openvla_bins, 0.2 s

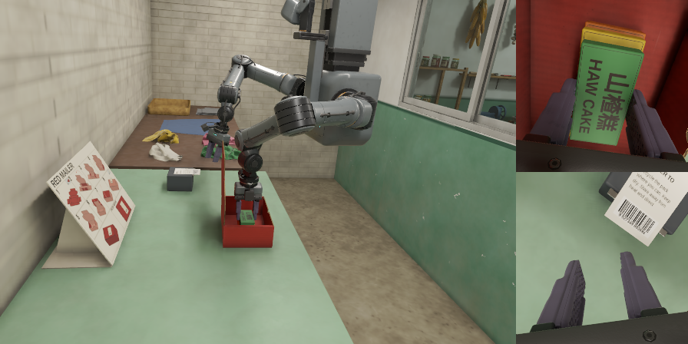R -205 -65 1657, -32 91 27, -75 -42 51, 37. L -42 158 1338, -7 94 33, 99 3 14, 49. Base. Camera 643, 7 -94 -32

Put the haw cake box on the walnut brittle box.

128 128 128 128 128 128 101 128 128 128 128 128 128 188 128 128 128
